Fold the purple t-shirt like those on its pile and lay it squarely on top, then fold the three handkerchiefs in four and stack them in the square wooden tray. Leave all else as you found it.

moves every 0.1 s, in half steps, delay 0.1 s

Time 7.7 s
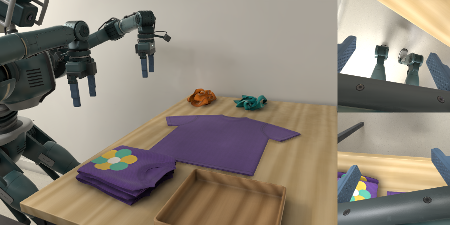C518 R430563480499600500515500599110e389518418 L477556549500600500484500401110e435512611

hold
B503501498
B511502494
B521505489
B532507483
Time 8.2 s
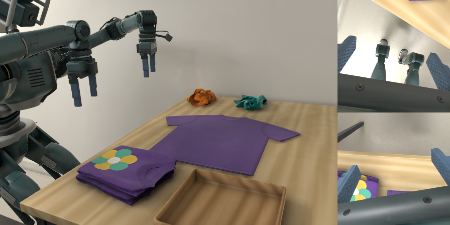C518 R433563479499600500517500599110e392518417 L481555547500600500482500402110e441512610

B542509478
B550511474
B557513470
B562513467
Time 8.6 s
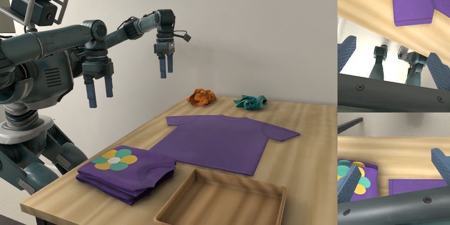C518 R450563473499600500524500597110e403518415 L502556538500600500475500403110e467512604

B565513466
B566513465
B566514465
B564513466
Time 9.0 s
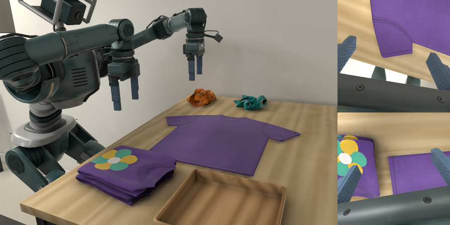C518 R469563465499600500533500594110e415518412 L527556525500600500466500406110e493512595

B559512469
B552511472
B545510476
B536508481
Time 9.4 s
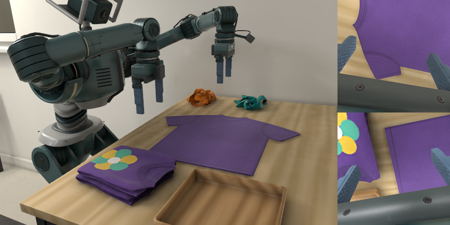C518 R488563454499600500542500591110e432518406 L552556508500600500457500410110e530512579

B526506486
B515504492
hold
hold
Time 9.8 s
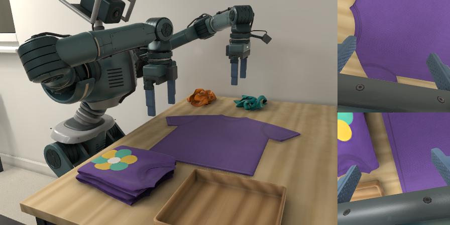C518 R494563450499600500545500590110e436518404 L559556502500600500455500411110e538512574

hold
hold
hold
hold
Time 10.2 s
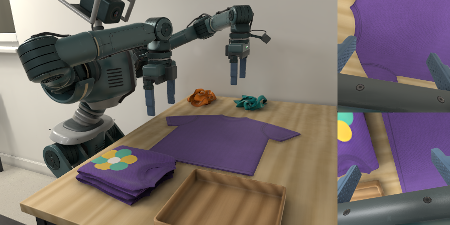C518 R493563451499600500544500590110e435518404 L559556503500600500455500411110e538512575

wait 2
R500502500e500496498 L500502500e502496502
Re500490498 Le504490502
Re500486498 Le504486504
Re500484496 Le504484504
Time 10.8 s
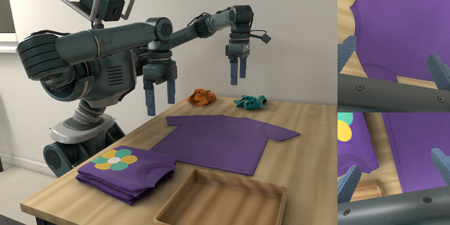C518 R493563451499600500544501590110e436516404 L559556503500600500455500411110e539510575

Re500480496 Le506480504
Re500478496 Le506478504
Re502476496 Le506478504
Re502476496 Le506478504
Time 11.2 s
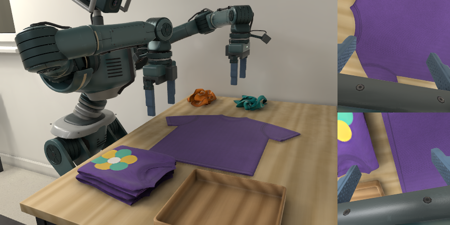C518 R493563451499600500544501590110e436512403 L559556503500600500455500411110e540506576

Re502476496 Le506478502
Re502478498 Le504478502
R502500500e502480498 Le504480502
Re502482498 L500500500e502484500
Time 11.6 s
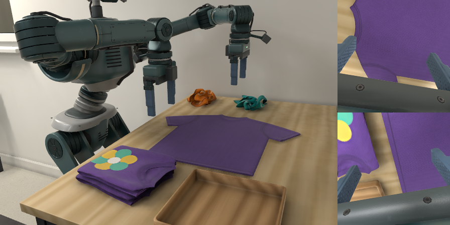C518 R493563451499600500544501590110e436507402 L559556503500600500455500411110e541501576

R500498500e502486498 Le502486500
Re502492500 L500498500
hold
L500500500
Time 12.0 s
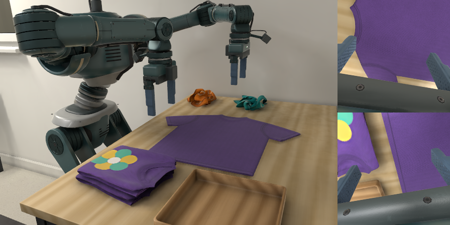C518 R493563451499600500544501590110e436505402 L559556503500600500455500411110e541499576

hold
hold
R496510504498500496493 L463510519500492500492
R492522506498500494486 L425522536500486500483
R490528508496500492500 L411526544500484500500
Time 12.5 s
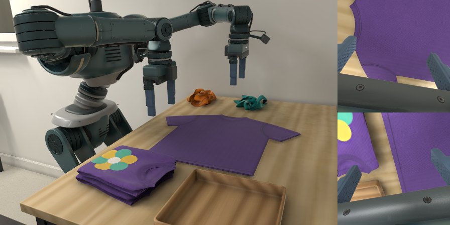C518 R493565451501600499544500590100e436506402 L554558505500600500458500409105e541499581

R490528508496500492492 L415528542500482500485e495494546
R490528508496500492500 L419530540500482500500
R490528508496500492493 L421532540500482500491
R492528508498500492500 L427532536500482502500
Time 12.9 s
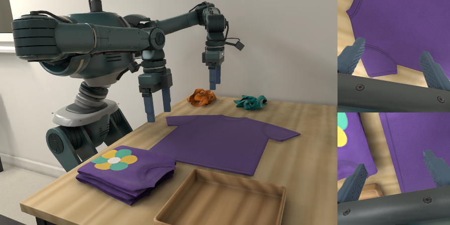C518 R491571453507600496544501590084e435509401 L536564514501600500470500405081e541499590

R492528508498500492493 L431532534500482502491
R490526508496500492500 L435532532500482500500
R490526508496500492493 L439532530500482500492
R490528508496500492500 L443534528500482502500e500506502
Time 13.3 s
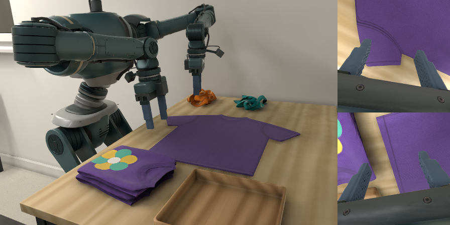C518 R489576455513599493544500590070e434511401 L521571522501600500483500401064e541502593

R490528508496500492492 L447536525500484502494
R490526508496500492500 L451536523500486500500
R490528508498500494493 L453538523500486500495
R492528508498500492500 L457538519500488500500
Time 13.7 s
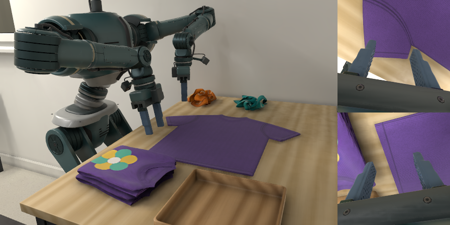C518 R487583456518598491544500590055e435515401 L510578527500600500495500400050e541504593

R490528508496500492493e506508500 L458538517500488502494
R490528508496498492500e508510502 L462540515500488502500
R492528508496498492493 L466542515500488500495
R490528508496500492500 L468542513500490500500
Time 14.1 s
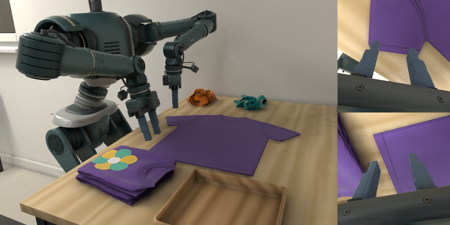C518 R485589458524596488544500590041e436518401 L501587531500600500504500400039e543510589

R490526506496500494500 L470540509500490500500
R494516504498500496500 L484524504
L496508502500498500500
hold
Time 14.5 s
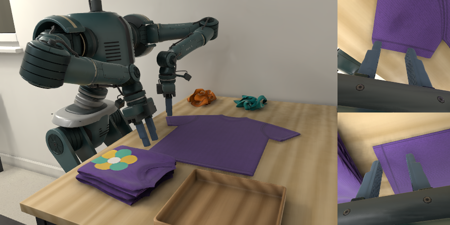C518 R483593459528595486544500590038e437521401 L496594532500600500510500400038e543514586

L500500500
hold
R500508500 L500508500e500498494
R500516500 L500516500
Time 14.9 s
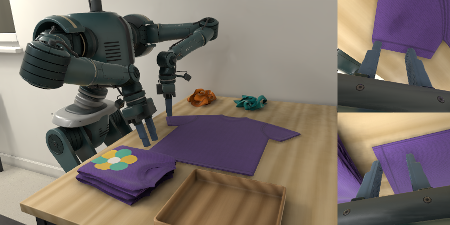C518 R483593459528595486544500590038e437521401 L496594532500600500510500401038e543514586

R500520500 L502518500
R502518500 L502518500
R502518502 L500520502
R500518502 L498518500
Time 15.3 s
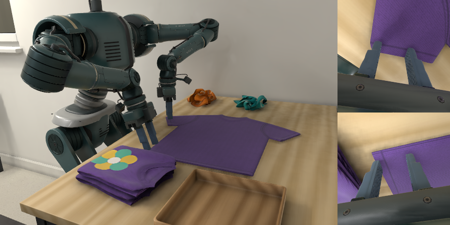C518 R483597459528595486544500590038e437523401 L497597532500600500510500401038e543516585

L500510500
L500504500
R500500500
hold
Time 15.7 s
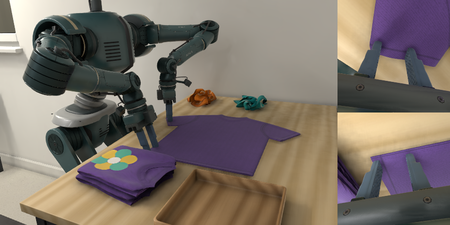C518 R483599460528595486544500590038e438524402 L497599533500600500510500401038e543518585

hold
R500502498 L500504500
R500504500500500500490 L500504500500500500490
R502504500500500500490 L500504500500500500490
R502502502500500500490 L500504500500500500490
R502502504 L500504500500500500496
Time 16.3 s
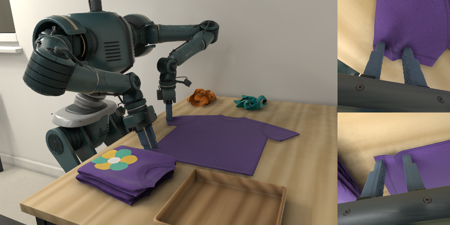C518 R484599460528595486544500590024e438524402 L497599532500600500510500400023e543518585

R502502506500500500493 L500504500500500500495
R502502506
R504502506502500502493 L500504500500500500492
R504502508
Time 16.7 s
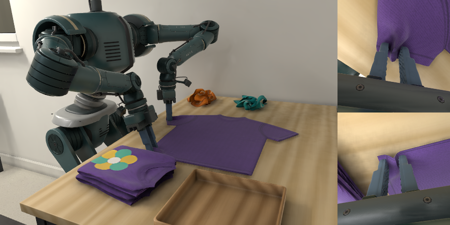C518 R484599461528595486544500590011e440525402 L497599532500600500510500400011e543518585

R504502508500500500497 L500504502502500500496
R502502508
R502502506 L500504500500500500503
hold
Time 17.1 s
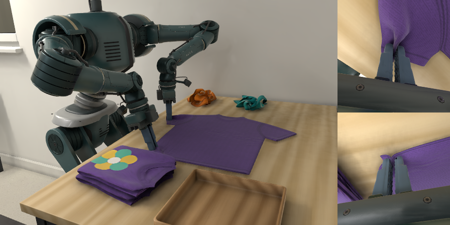C518 R485599462528595486544500590006e442525403 L496599532500600500510500400007e544518585

hold
R502502500500500500495 L500504502500498500495
R502502502
R502502502
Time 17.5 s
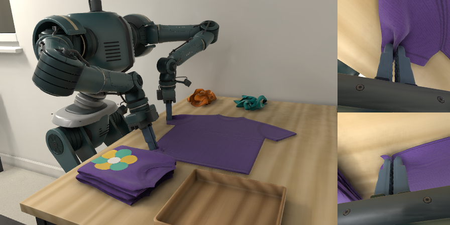C518 R485599462528595486544500590002e442525403 L496599532500600499511499401004e543518585

hold
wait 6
R502492500504500506500 L504486498502508502500
R502484500506500512500 L508468498502516504500
R504478498506500514500 L512458496500520506500
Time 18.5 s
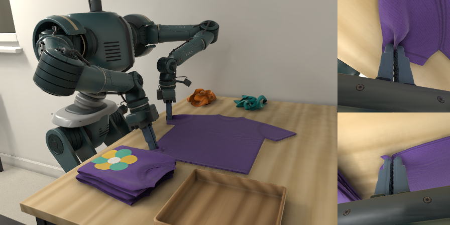C518 R485598463525596488544500590002e442524403 L497597532499600500507500400004e543515586

R506478498506500514500 L514458494500520506500
R508480496506500514500 L518462490500518504500
R508480496506500514500 L522464489500518504500
R508482496506500514500 L524466487500518504500
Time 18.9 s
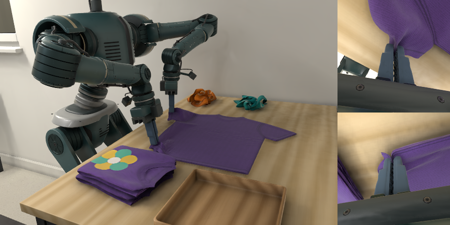C518 R486594462516598492544500590002e442520403 L500590531496600500494500400004e543510589

R508482496506500514500 L526468487502520506500
R510484496508500514500 L530470485502522506500
R514484494508500516500 L534470485502522508500e494480502
R518484492508500518500e512486504 L541470481502522508500e496482500
